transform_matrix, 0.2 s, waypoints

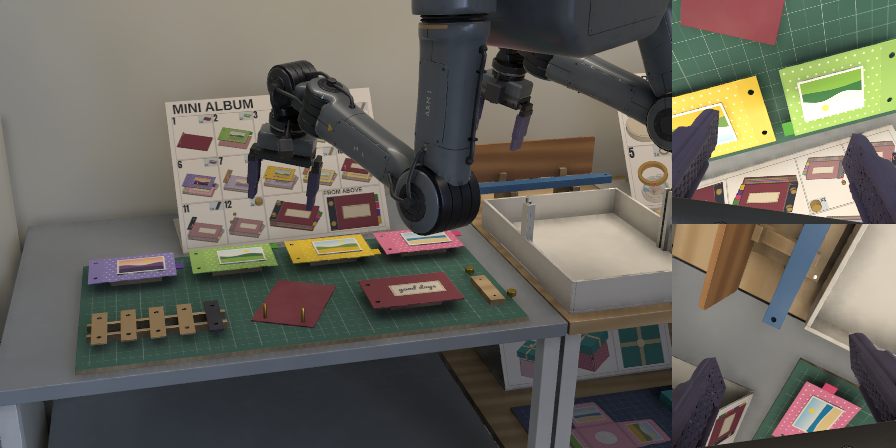R 278 -262 193, 18 1 -98, -98 0 -18, 94. L 416 202 158, 18 -1 -98, 84 51 15, 94. Base. Camera -650 1239 702, 62 -69 -37, -74 -67 -1
right matrix: -0.002 -0.984 0.179 0.278 -1.000 0.003 0.005 -0.262 -0.005 -0.179 -0.984 0.193; gripper: 0.094
left matrix: -0.506 0.844 0.177 0.416 0.857 0.515 -0.006 0.202 -0.096 0.149 -0.984 0.158; gripper: 0.094
base: 0.000 0.000 0.000

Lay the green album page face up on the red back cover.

right matrix: -0.002 -0.984 0.177 0.278 -1.000 0.002 0.003 -0.262 -0.004 -0.177 -0.984 0.193
left matrix: -0.505 0.845 0.177 0.416 0.857 0.514 -0.007 0.202 -0.097 0.148 -0.984 0.158
base: 0.001 0.003 -0.037
